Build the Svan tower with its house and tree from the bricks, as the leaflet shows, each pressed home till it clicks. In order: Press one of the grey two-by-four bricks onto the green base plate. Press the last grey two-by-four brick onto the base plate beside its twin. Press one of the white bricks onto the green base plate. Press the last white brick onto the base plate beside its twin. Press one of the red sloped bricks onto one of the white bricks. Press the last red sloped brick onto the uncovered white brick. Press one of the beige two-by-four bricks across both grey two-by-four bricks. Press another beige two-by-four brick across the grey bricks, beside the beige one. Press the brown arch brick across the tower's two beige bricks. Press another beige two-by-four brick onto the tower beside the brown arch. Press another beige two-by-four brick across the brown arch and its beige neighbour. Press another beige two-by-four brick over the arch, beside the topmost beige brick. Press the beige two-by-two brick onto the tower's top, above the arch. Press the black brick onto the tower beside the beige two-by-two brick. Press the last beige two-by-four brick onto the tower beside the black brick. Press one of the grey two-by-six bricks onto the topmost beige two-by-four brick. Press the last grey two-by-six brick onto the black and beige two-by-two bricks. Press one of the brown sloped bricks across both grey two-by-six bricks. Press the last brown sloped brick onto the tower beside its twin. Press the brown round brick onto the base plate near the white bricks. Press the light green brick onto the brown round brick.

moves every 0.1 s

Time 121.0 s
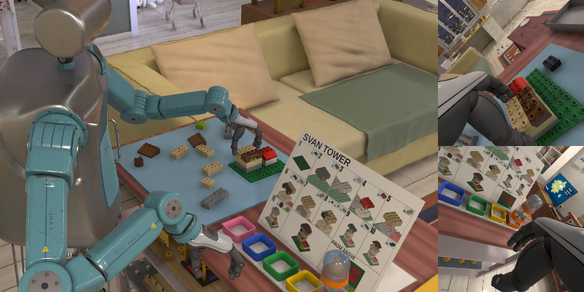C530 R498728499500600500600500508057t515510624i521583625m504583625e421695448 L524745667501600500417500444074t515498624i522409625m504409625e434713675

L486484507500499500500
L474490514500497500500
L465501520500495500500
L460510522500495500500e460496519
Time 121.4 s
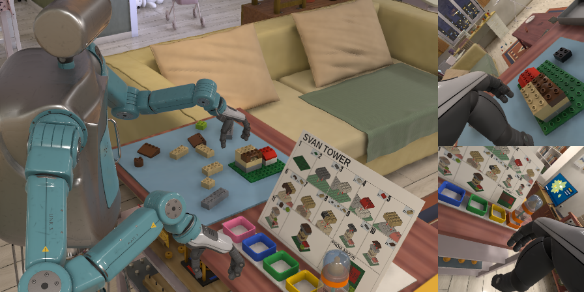C530 R498728499500600500600500508057t515510624i521583625m504583625e421695448 L512742673501600500420501440074t515498624i522409625m504409625e426712680

L458515523500495501500t500499500
L459515523500495501500
L463514520500495501500
L469512517500496500500
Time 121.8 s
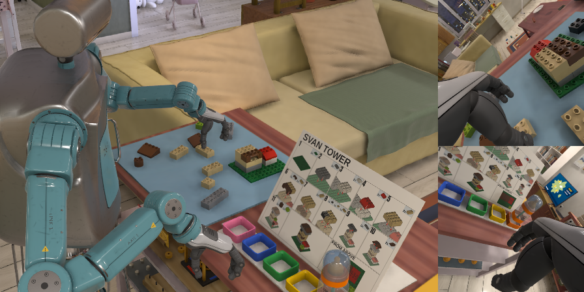C530 R498728499500600500600500508057t515510624i521583625m504583625e421695448 L496748682500600500424500435073t515497624i522409625m504409625e408709687

L476510513500497500500
L483507510500497501500
L491503505
L497501502
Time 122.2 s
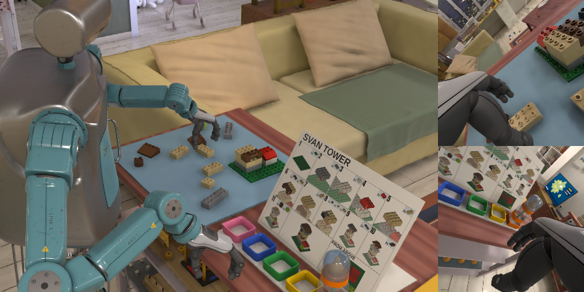C530 R498728499500600500600500508057t515510624i521583625m504583625e421695448 L490751686500600500426500433073t515497624i522409625m504409625e400707688

hold
hold
L500508501501501500500t500496500i500503500m500503500
L499515502501502500500t500491500i500509500m500509500
L499517501t500487500i500513500m500512500
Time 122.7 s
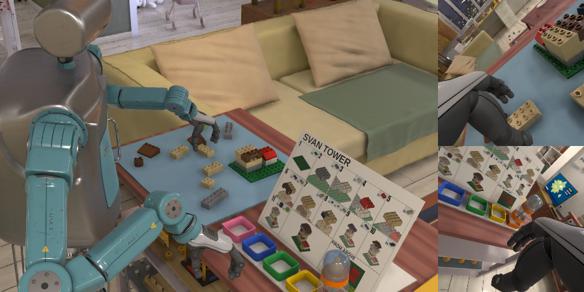C530 R498728499500600500600500508057t515510624i521583625m504583625e421695448 L490754687500600501425500434066t515493624i522413625m504413625e400708688

L500513500t500488500i500512500m500512500
L500509500t500489500i500512500m500512500
Lt500490500i500512500m500512500
L500501500t500491500i500512500m500512500
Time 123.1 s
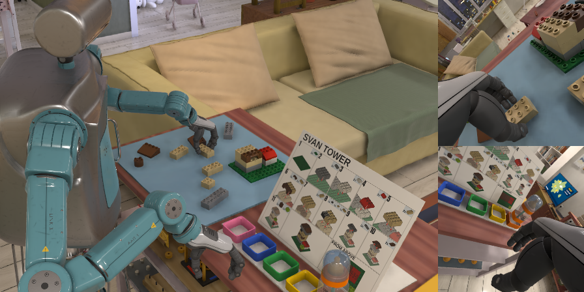C530 R498728499500600500600500508057t515510624i521583625m504583625e421695448 L490758687500600501425500434036t515479624i522428625m504428625e399709687

Lt500491500i500505500m500505500
Lt500502500i499501500m501500500
Lt501490498i499507498m500502499
Lt502479493i499514495m500507497
Lt502472490i499518493m500510496
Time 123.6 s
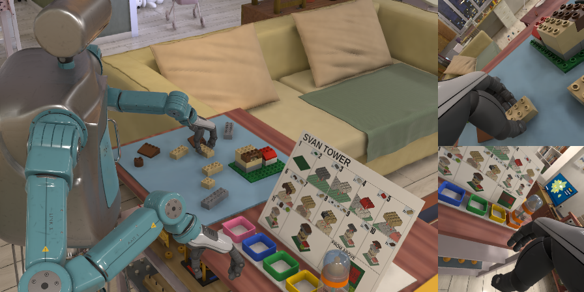C530 R498728499500600500600500508057t515510624i521583625m504583625e421695448 L490758687500600501425500434027t516475624i521434625m504433625e399709687

Lt502474491
Lt502472491i499520494m501511497
Lt503472490
hold
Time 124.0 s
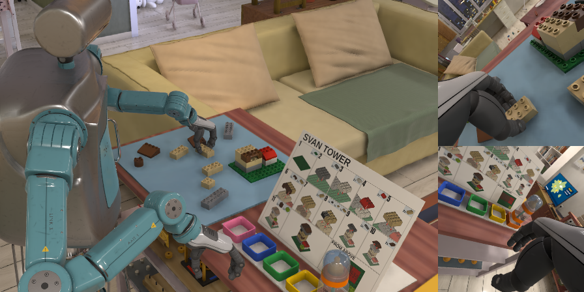C530 R498728499500600500600500508057t515510624i521583625m504583625e421695448 L490758687500600501425500434026t515475624i520434625m504434625e399709687

Lt502474491i500518494m500509496
Lt502476493i500517495m500508497
Lt501479494i500515495
Lt501480494i500514495m500507497
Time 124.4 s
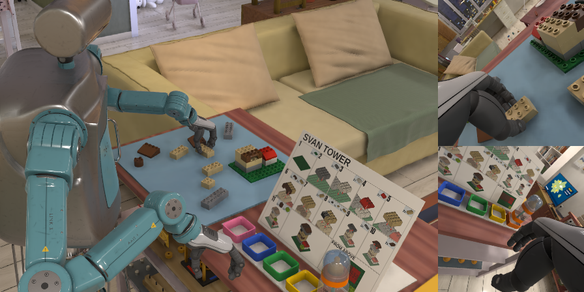C530 R498728499500600500600500508057t515510624i521583625m504583625e421695448 L490758687500600501425500434026t515475624i521434625m504434625e399709687

Lt501481495i500513496m500507498
Lt501482495i500512496m500506498
L500498500
L500490500t501481495
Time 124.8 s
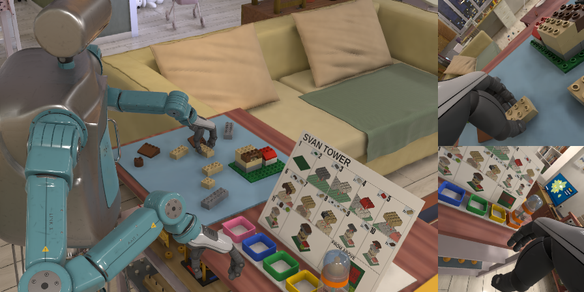C530 R498728499500600500600500508057t515510624i521583625m504583625e421695448 L490757687500600501425500434026t515475624i521434625m504434625e399709687

L503482498
L512476491500501499500t501479494i499514496m501507497e514496505
L523473484500503500500
L532473477499504500500
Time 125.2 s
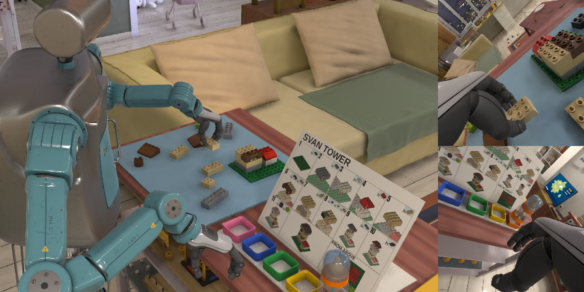C530 R498728499500600500600500508057t515510624i521583625m504583625e421695448 L496747682500600501423501436026t515475624i521435625m504434625e405708688

L538475472499505500500
L541479469500505500500
L542482469500506500500
L539488471500505500500
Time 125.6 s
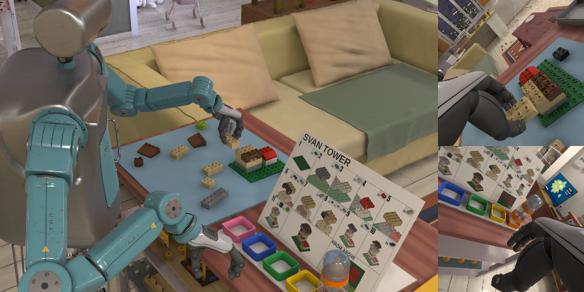C530 R498728499500600500600500508057t515510624i521583625m504583625e421695448 L513738669500600500419500442026t515475624i521435625m504434625e425711682

L533494475500504499500
L525499481500503499500
L518502487499503499500
L509503494
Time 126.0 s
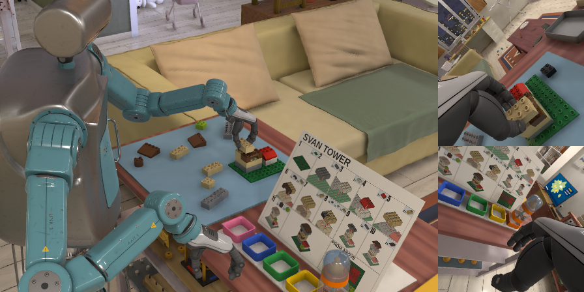C530 R498728499500600500600500508057t515510624i521583625m504583625e421695448 L523738662501600500416500446026t515475624i521435625m504434625e436711675

L503502498500500500500
L500501500
hold
hold
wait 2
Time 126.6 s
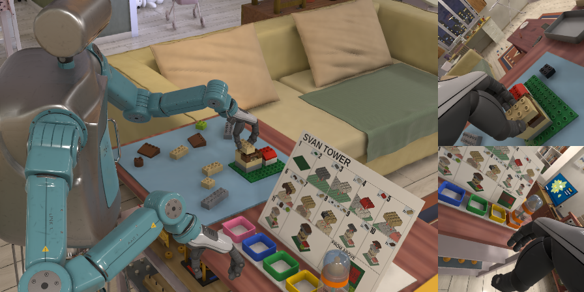C530 R498728499500600500600500508057t515510624i521583625m504583625e421695448 L523738661501600500416501445026t515475624i521435625m504434625e437711674

L499500500
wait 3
L500504500
L500508501500499500500
L501508500
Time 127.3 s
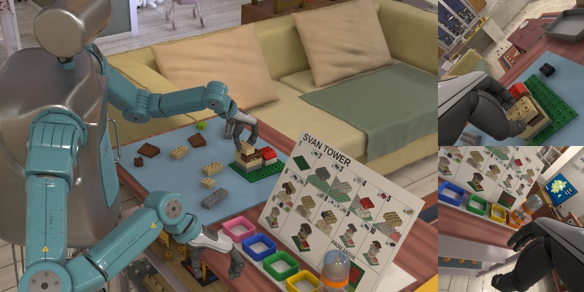C530 R498728499500600500600500508057t515510624i521583625m504583625e421695448 L523740662501600500417501445026t515475624i521435625m504434625e436712674

L501505500
L500503500
hold
hold
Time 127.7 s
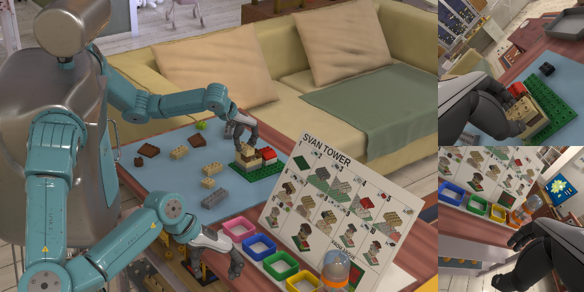C530 R498728499500600500600500508057t515510624i521583625m504583625e421695448 L523741662501600500417501444026t515475624i521435625m504434625e436712674

L500509500
L500514500
L499517500
L500518500t503477493
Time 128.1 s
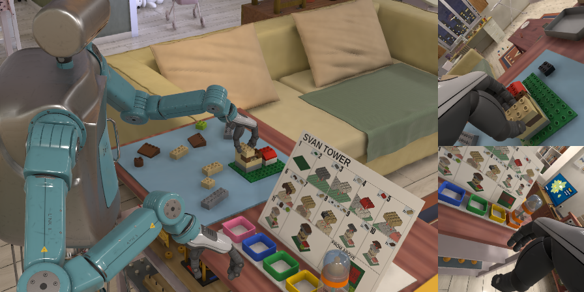C530 R498728499500600500600500508057t515510624i521583625m504583625e421695448 L523742662502600500417502444026t514476624i520436625m504435624e435713674

L499517500t503475493i500515495m500507498
L499516500t503473492i500517495m500508498
L499512500t503471491i500518494m500509498
L499508500500500502500
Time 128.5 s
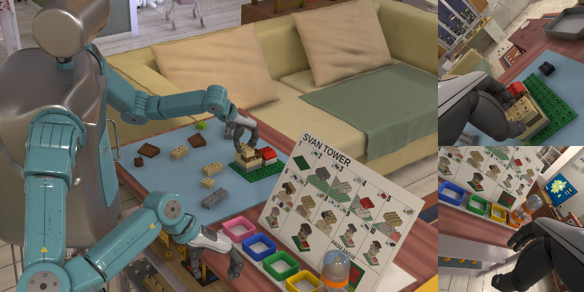C530 R498728499500600500600500508057t515510624i521583625m504583625e421695448 L523742662502600500417502444026t515476624i521436625m504435624e435713674

L499507500
hold
Lt503473492i499515494m500507497
Lt503475493i499515495
Lt502481495i499511496m500505498
L499506499t500494499i500504499m500502500
L499504499t500501500i500499500m500500501
L499503500i500499500m500499500
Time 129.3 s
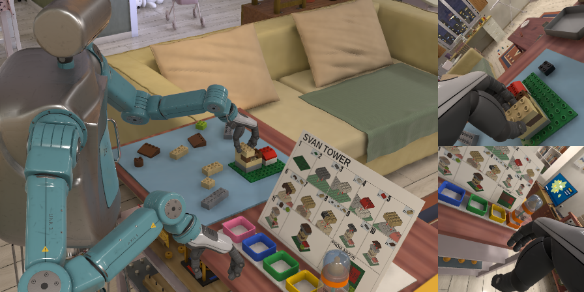C530 R498728499500600500600500508057t515510624i521583625m504583625e421695448 L523742662501600500417501444029t515478624i522434625m504434625e436713674

L499502500t500502500i500499500m500498500
Lt500502500i500498500m500498500
L500500499t500505500i500493500m500493500
L500499499t500510500i500485500m500488500
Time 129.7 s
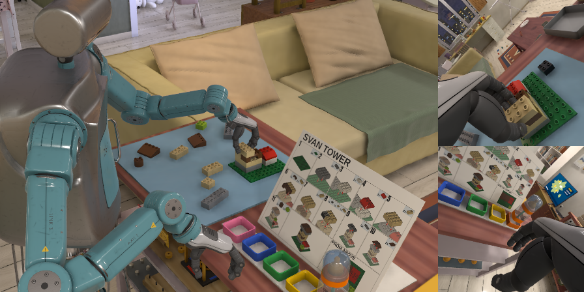C530 R498728499500600500600500508057t515510624i521583625m504583625e421695448 L523742662500600500417500444037t515481624i522430625m504429625e435713674

L500496500t500514500i500478500m501481500
L500489500t500516500i500481500m501482500
L498483500t500517500i500484500m500483500
L487482498500499500500t501513501i500488500m500485500
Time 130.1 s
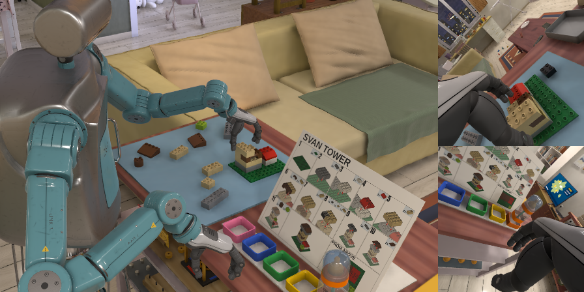C530 R498728499500600500600500508057t515510624i521583625m504583625e421695448 L522737661501600500417501444080t515501624i522405625m504407625e436712674

L474486496500497500500t500509500e487499510
L462492495500496501500m500495500
L455499493500496501500
L457511493500496500500
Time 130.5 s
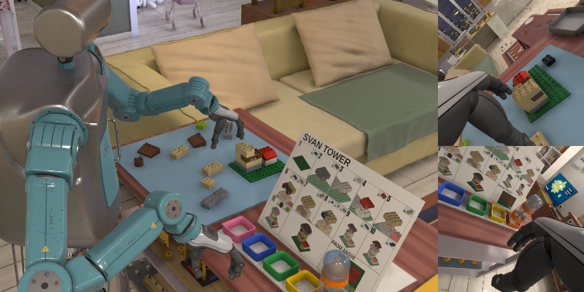C530 R498728499500600500600500508057t515510624i521583625m504583625e421695448 L506735659501600500420501440092t515507624i522400625m504400625e428713678

L464522495500497500500
L476530497500498501500
L487532498
L494528498
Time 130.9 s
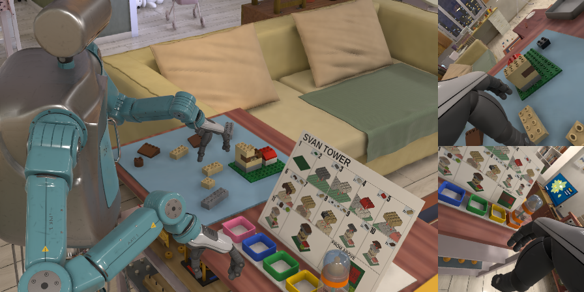C530 R498728499500600500600500508057t515510624i521583625m504583625e421695448 L497747658500600501422500438092t515507624i522400625m504400625e416716678

L496520499
L497511500
L499504500
hold
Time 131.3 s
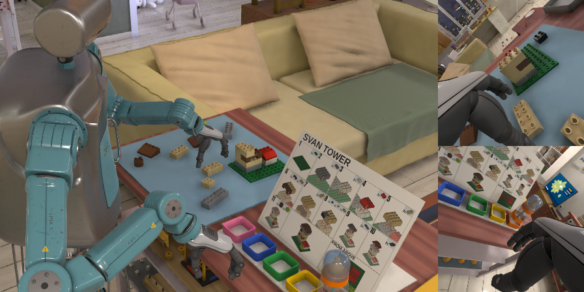C530 R498728499500600500600500508057t515510624i521583625m504583625e421695448 L496751658500600500422500438092t515507624i522400625m504400625e413717678

hold
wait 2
L501508499499499500500t500494500i499506500m500505500
L502517499t500489500i499512500m500511500
L501519499t500489500i500512500m500512500
